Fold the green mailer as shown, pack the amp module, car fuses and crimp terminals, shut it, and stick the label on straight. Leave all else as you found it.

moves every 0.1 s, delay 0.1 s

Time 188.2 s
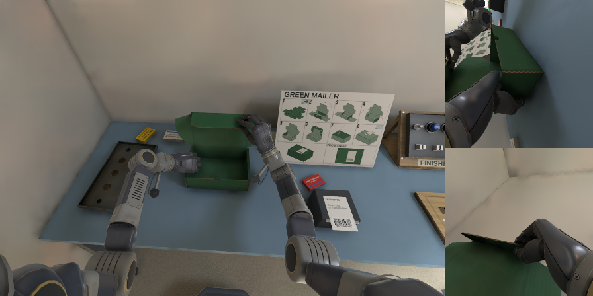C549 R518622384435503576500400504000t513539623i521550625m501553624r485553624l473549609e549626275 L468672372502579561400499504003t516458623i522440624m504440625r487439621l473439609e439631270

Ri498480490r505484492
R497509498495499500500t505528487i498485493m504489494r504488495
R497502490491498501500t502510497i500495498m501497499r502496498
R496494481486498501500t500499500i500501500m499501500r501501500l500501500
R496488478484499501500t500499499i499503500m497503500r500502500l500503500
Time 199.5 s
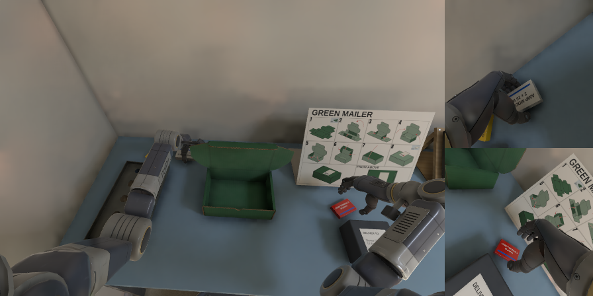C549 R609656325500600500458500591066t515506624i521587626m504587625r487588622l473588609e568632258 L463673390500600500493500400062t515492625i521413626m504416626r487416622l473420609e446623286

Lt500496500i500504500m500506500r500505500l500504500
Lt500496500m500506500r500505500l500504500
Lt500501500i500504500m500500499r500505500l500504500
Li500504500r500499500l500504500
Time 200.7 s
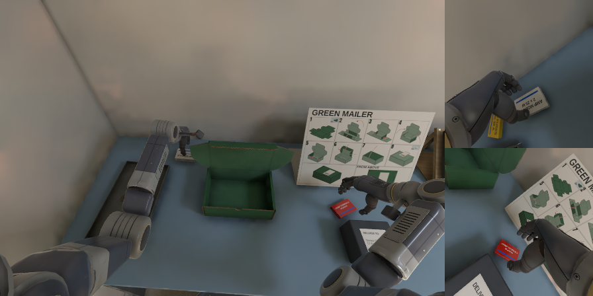C549 R609656325500600500458500591066t515506624i521587626m504587625r487588622l473588609e568632258 L463659389500600500493500400045t516484624i521425625m504422625r487422622l473425609e445622288

Lt499497500i500503500m500505500l500505500
Lt500498501i500503501m500505501r500504500l500505500
Li501503500m500505500r500505500l500505500
Lt500497500i501504500m500505500r500505500l500505500
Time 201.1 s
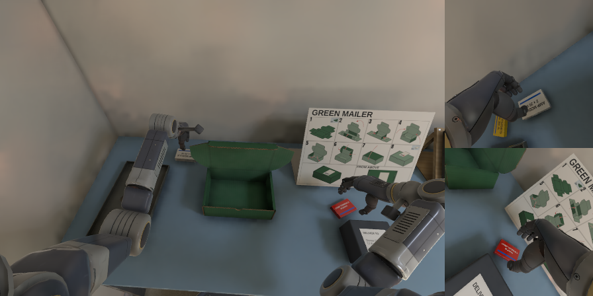C549 R609656325500600500458500591066t515506624i521587626m504587625r487588622l473588609e568632258 L463656389500600500493500400033t515477624i520430625m504429625r487427622l473430609e445621288

Lt500495500i500505500m500506500r500505500l500505500
L498499498m500505500r500505500l500505500
Lt500496500i500505500m500505500r500505500l500505500
Lt500496500i500505500m500506500r500505500l500505500
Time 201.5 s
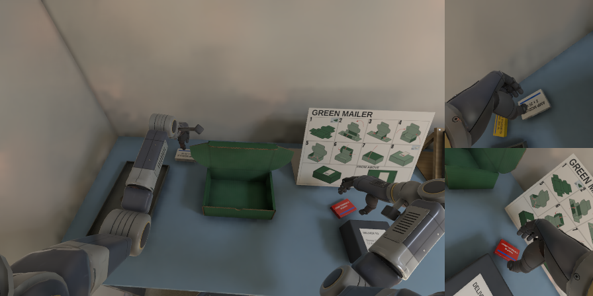C549 R609656325500600500458500591066t515506624i521587626m504587625r487588622l473588609e568632258 L463656389500600500493500400022t515472624i521435625m504435626r487433622l473437609e445621288

Lt500496500i500505500m500505500r500505500l500505500
Lt500496500i500505500m500506500r500505500l500505500
Lt500495500i500505500m500506500r500505500l500505500
Lt500495500i500505500m500506500r500505500l500504500
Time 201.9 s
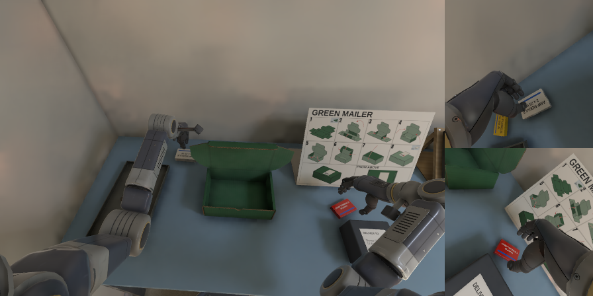C549 R609656325500600500458500591066t515506624i521587626m504587625r487588622l473588609e568632258 L462656389500600500493500400012t515468624i521441626m504442626r487439622l473443609e445621288

Lt500495500i500506500m500506500r500505500
Lt500503500i500497500m500493500r500496500l499493500
Lt499513500i500483500m500487499r500488500l500487500
Lt499521500i500478500m500476500r500483500l500475500
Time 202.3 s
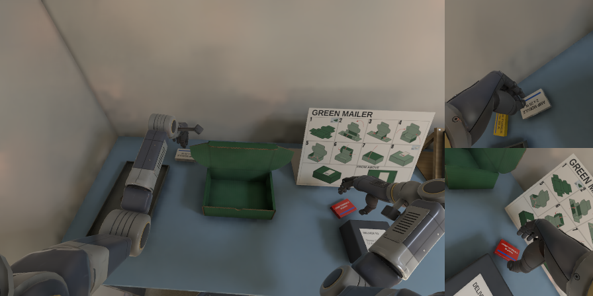C549 R609656325500600500458500591066t515506624i521587626m504587625r487588622l473588609e568632258 L462656389500600500493500400002t516463625i521446626m504447626r487444622l473445609e445621288

L499500498500499500500t500525500i500477500m500477500r500474500l501476501
Lt500525500i500475500m500476501r500478501l499476499
Lm500481500r500484500l500485498
Li500489499r500490499l500492498
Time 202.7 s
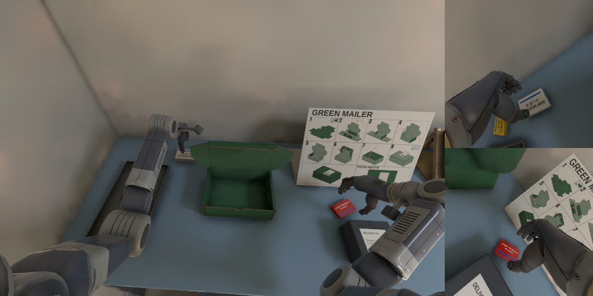C549 R609656325500600500458500591066t515506624i521587626m504587625r487588622l473588609e568632258 L462656389500600500494500400058t515491625i521418626m504418626r487416622l472415610e445622288

Ll500495498
L499500498500499500500l500497499
hold
hold
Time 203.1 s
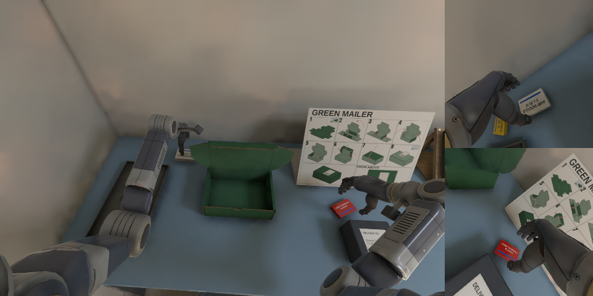C549 R609656325500600500458500591066t515506624i521587626m504587625r487588622l473588609e568632258 L462656389500600500494500400078t515500625i521407625m504407626r487407621l472407608e445622288

L500500499
hold
L499501499500499500500
L499501499
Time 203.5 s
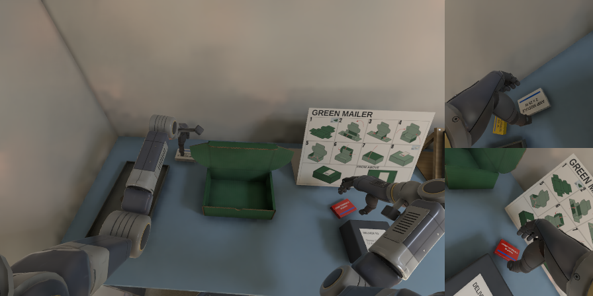C549 R609656325500600500458500591066t515506624i521587626m504587625r487588622l473588609e568632258 L462657389500600500495500400078t515500625i521407625m504406626r487406621l472405607e445622288

L499501498
L499501498
L499501499
L499501499500499500500
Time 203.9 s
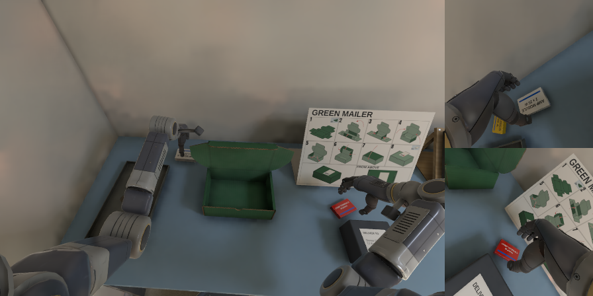C549 R609656325500600500458500591066t515506624i521587626m504587625r487588622l473588609e568632258 L462658388500600500495500400078t515500625i521407625m504406626r487406621l472405607e446622287

L500502499
L500502499
L499502498
L499502498
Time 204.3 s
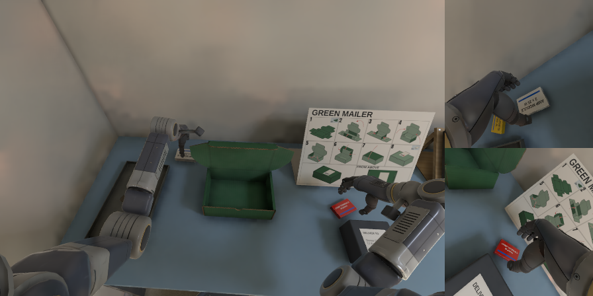C549 R609656325500600500458500591066t515506624i521587626m504587625r487588622l473588609e568632258 L462659388499600500496500400078t515500625i521407625m504406626r487406621l472405607e446622287

L499502499500499499500
L500503499
L500503499
L500503499
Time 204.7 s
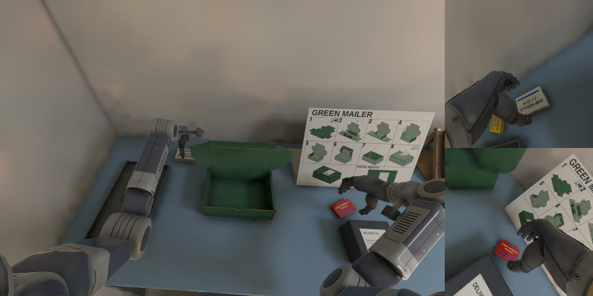C549 R609656325500600500458500591066t515506624i521587626m504587625r487588622l473588609e568632258 L462660388500600500497500400078t515500625i521407625m504406626r487406621l472405607e446622287

L499503499
L499504499501499500500
L499504499
L500504498
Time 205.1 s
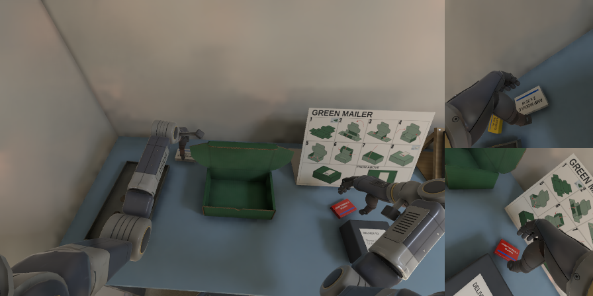C549 R609656325500600500458500591066t515506624i521587626m504587625r487588622l473588609e568632258 L462662388500600500498500400078t515500625i521407625m504406626r487406621l472405607e446623286

L500504499
L499505499
L499508499500499500500
L499512499t500497500i500505500m500504500r500505500l500504501
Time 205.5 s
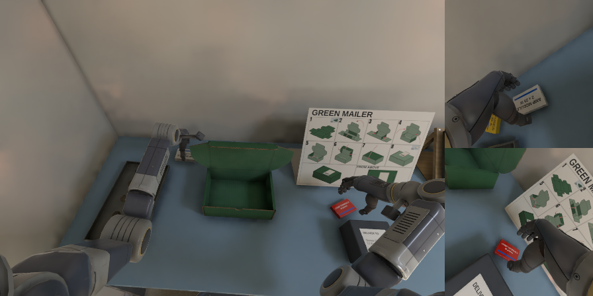C549 R609656325500600500458500591066t515506624i521587626m504587625r487588622l473588609e568632258 L462664388500600500498500400078t515500625i521407625m504406626r487406621l472405607e446623286

L500517499i500506500r500506500l500504502
L500521499t500497500i500506500m500505500r500506500l500504501
L500515499t500497500i500506500m500505500r500506500l500508501
L499505499t500497500i500506500m500505500r500505500
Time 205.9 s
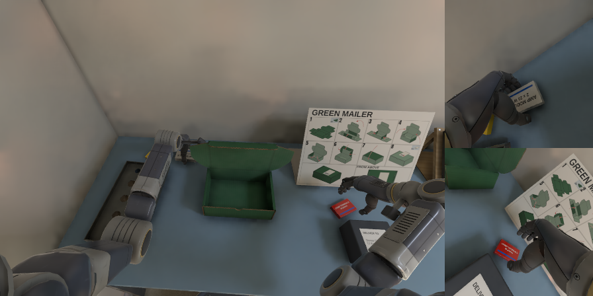C549 R609656325500600500458500591066t515506624i521587626m504587625r487588622l473588609e568632258 L462672388500600500499500400070t515497625i521413625m504411626r487413621l472410609e446624285

L499500499t500496500i500506500m500505500r500505500l500506500
Li500505500m500505500r500505500l500505500
Lt500496500i500505500m500505500r500505500l500505500
Lt500496500i500505500m500505500r500505500l500506500
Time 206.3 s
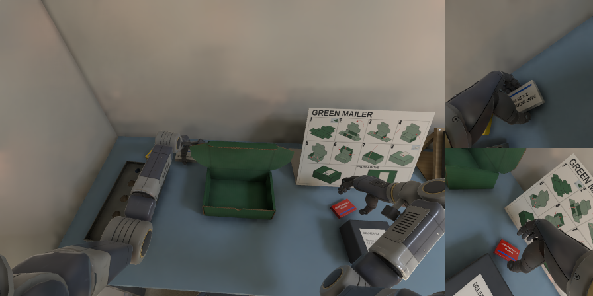C549 R609656325500600500458500591066t515506624i521587626m504587625r487588622l473588609e568632258 L462673388500600500499500400059t515493625i521420625m504418626r487419621l473419609e446624285

Lt500496500i500505500m500506500r500505500l500505500
Lt500501500i500500501m500506500r500505500l500505500
Li500499500m500506500r500499500l500505500
Lt500496500i500502500m500500499r501500500l500502500
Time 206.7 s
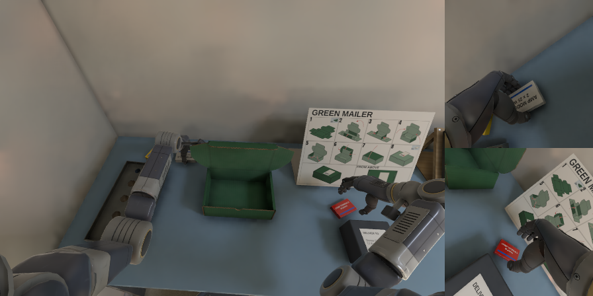C549 R609656325500600500458500591066t515506624i521587626m504587625r487588622l473588609e568632258 L462673388500600500499500400055t515493625i521423626m504424626r487424622l473426609e446624285

Lt500488499i500505499m500500499r500501500
Lt501483499i500508499m501502499
Lm501504499r500502500
L500499499t500484499i500510499m500507499l500502500
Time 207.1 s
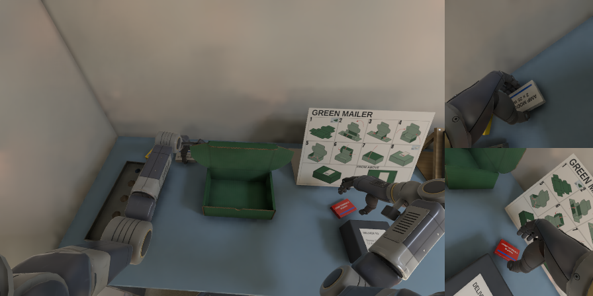C549 R609656325500600500458500591066t515506624i521587626m504587625r487588622l473588609e568632258 L462673388500600500499500400052t516490625i521424625m504423625r487423622l473427609e446624285

hold
Lm500506499
Lr500502500
hold
L499497499
L499485499
L500470499t499485498i499508498m500504499r500502499e496497505
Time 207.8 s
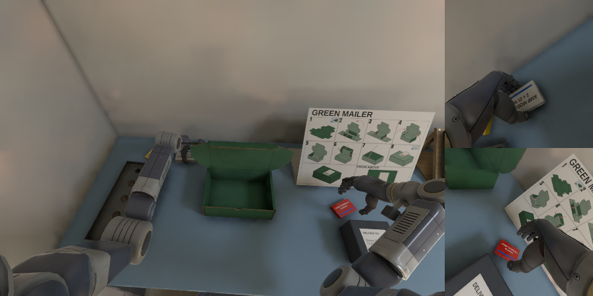C549 R609656325500600500458500591066t515506624i521587626m504587625r487588622l473588609e568632258 L462672388500600500499500400051t516491625i521425626m504424626r488423622l473429609e446624285

L499459499
L496455496t499486499i500507499
L488461484
L479472470
